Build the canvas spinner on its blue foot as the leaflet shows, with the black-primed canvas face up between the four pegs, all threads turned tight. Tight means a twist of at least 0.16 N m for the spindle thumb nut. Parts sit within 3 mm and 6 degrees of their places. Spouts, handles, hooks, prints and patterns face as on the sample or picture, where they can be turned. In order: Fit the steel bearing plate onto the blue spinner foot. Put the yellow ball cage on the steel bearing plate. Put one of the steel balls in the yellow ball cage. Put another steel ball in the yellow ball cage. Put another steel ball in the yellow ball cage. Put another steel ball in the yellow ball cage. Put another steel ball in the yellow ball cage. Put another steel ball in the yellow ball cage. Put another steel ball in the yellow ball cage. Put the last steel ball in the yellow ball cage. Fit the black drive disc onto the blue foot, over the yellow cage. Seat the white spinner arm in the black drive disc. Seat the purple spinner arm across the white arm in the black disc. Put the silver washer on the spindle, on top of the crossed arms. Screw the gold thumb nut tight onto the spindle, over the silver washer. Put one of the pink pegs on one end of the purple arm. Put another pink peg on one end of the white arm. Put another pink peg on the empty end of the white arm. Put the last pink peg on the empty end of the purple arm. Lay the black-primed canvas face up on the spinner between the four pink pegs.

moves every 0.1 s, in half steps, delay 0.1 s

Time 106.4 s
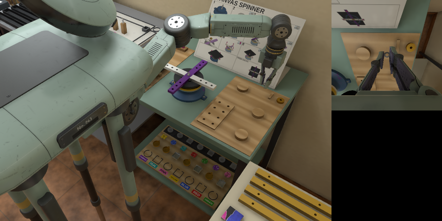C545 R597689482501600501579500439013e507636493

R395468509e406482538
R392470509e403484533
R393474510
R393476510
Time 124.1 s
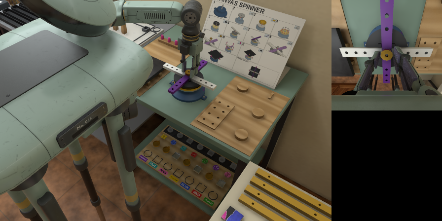C545 R522680490500600500585500447036e432630501

R500500500500396500500e503502501
R500500500501400502500e500490496
R500500500500416500500e501504502
R500498500500434500500
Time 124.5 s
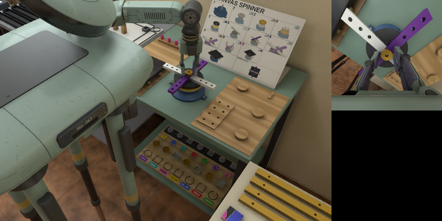C545 R522680490500600499598500521036e433629501

R500500500500462500500e499496498
hold
hold
hold
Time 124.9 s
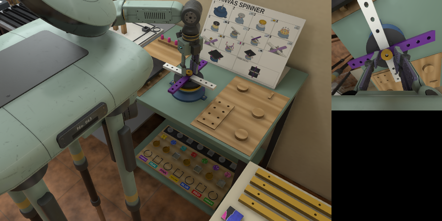C545 R522680490500600500586500551036e432629501

R500500500500500500482
hold
hold
hold
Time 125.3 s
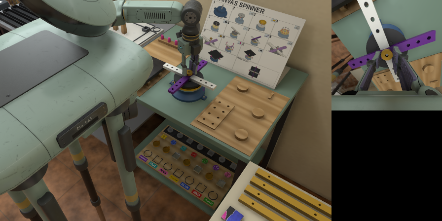C545 R522680490500600500586500551029e432629501

hold
hold
R500500500500514500500
R500500500500540500500
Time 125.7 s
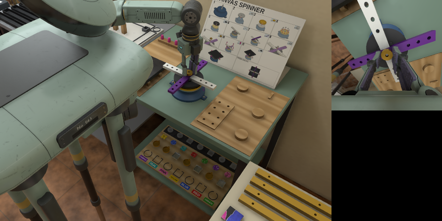C545 R522680490500600500587500550028e432629501

R500500500500566500500
R500500500500588500500
R500500500500600500500
R500500500500604500500e505520508
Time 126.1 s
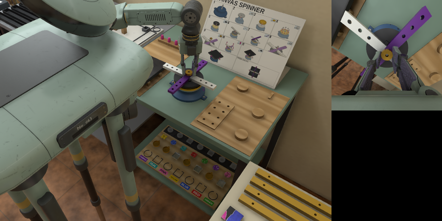C545 R522680490500600500600500498028e434635503

R500500500499604498500e500502500
R500500500499604498500e499498498
R500500500500606500500e501504502
R500500500500604500500e501504502
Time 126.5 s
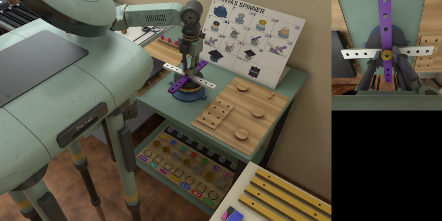C545 R522680490500600500569500428028e434637504

R500500500499604498500e500504500
R500500500499604498500e500502500
R500500500500604500500e496494498
R500500500500606500500e501504502
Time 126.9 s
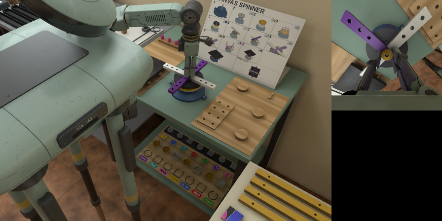C545 R522680490500600500499500400028e435638505

R500500500500604500500e500500500
R500500500500604500500e501504502
R499500498500604500500e500500500
R500500500500606500500e500502500
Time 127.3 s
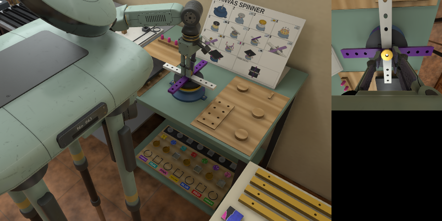C545 R522680490500600500428500430028e435638505

R500500500500604500500e498492497
R500500500500606500500e501504502
R500500500500604500500e498500501
R500500500500606500500e501504502
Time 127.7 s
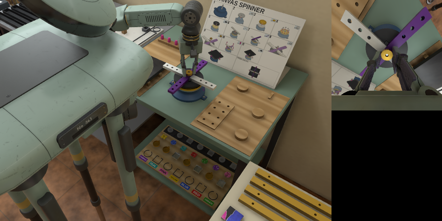C545 R522680490500600500400500502028e435638505

R500500500500602500500e497500499
R498500501500606500500e499498498
R498500501500606500500e497498499
R498500501500604500500
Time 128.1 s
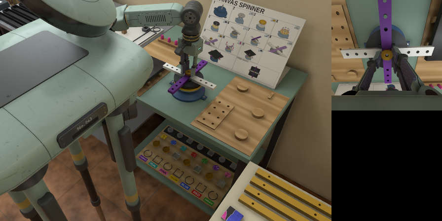C545 R522680490500600500430500571028e435638505

R500500500500596500500e507532512
R500500500500576500500
R500500500500554500500
R500500500500524500500
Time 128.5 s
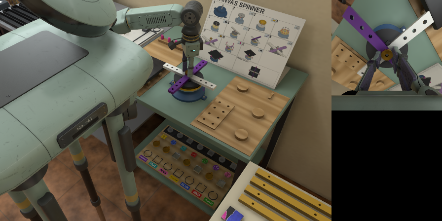C545 R522680490500600500487500599028e436643507

hold
hold
R498500501500500500510
R500500500500500500508
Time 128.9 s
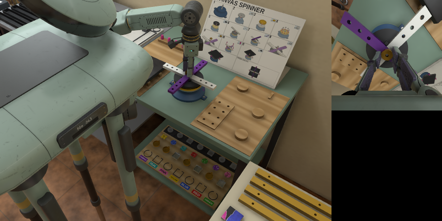C545 R522680490500600500493500600028e437645507

hold
hold
R500500500500496500500
R498500501500474500500
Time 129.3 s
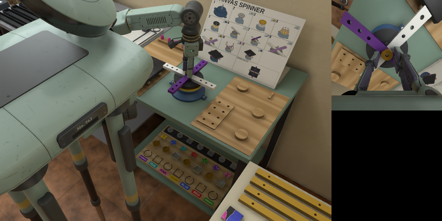C545 R522680490500600500493500600036e437645507

R498500501500446500500
R500500500500420500500
R502500499500406500500e487454482
R500500500500400500500
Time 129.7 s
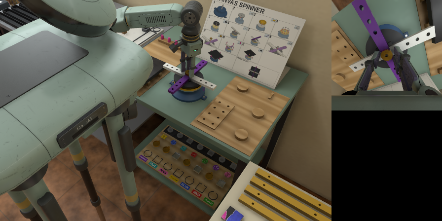C545 R522681490500600500450500586036e435640506

R500498500500394500500
R501500502499394498500
R500500500499396498500e496482490
R500500500500394500500e501502502
